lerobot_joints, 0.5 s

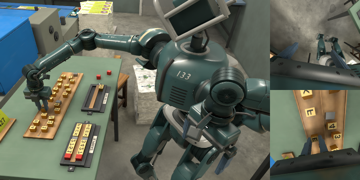R joints 87 51 -104 65 -85 75 -45, 546 -407 918, -1 -1 -100, -86 51 0, 23. L joints 17 119 22 138 -42 92 -130, 223 273 1192, 0 0 -100, 0 -100 0, 110. Torso joints 444. Base. Camera 548 459 1639, -41 -67 -62, -87 50 4
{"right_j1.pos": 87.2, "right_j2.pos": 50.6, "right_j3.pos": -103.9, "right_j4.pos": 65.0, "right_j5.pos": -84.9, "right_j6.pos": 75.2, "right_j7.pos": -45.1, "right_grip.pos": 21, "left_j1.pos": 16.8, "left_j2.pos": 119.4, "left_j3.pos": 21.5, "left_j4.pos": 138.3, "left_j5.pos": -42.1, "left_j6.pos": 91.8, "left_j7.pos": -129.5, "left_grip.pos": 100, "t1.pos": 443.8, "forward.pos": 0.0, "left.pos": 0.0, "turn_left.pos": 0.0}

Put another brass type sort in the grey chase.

{"right_j1.pos": 91.3, "right_j2.pos": 55.0, "right_j3.pos": -103.1, "right_j4.pos": 72.0, "right_j5.pos": -85.4, "right_j6.pos": 79.3, "right_j7.pos": -42.6, "right_grip.pos": 14, "left_j1.pos": 16.9, "left_j2.pos": 119.4, "left_j3.pos": 21.6, "left_j4.pos": 138.4, "left_j5.pos": -42.0, "left_j6.pos": 91.8, "left_j7.pos": -129.4, "left_grip.pos": 100, "t1.pos": 443.8, "forward.pos": -0.1, "left.pos": -0.2, "turn_left.pos": 0.0}
